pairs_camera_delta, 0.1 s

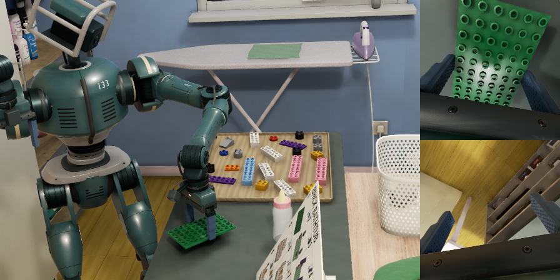R -492 24 1588, 7 92 39, 73 -32 61, 110. L -24 234 1705, 8 92 39, -55 -29 78, 94. Base. Camera 945, -7 -91 -40

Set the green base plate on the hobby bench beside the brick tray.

R: position x=+0 y=+0 z=+0 | L: position x=-7 y=-6 z=+3 rotation rx=+1.0 ry=+8.1 rz=+3.8 grip=-10
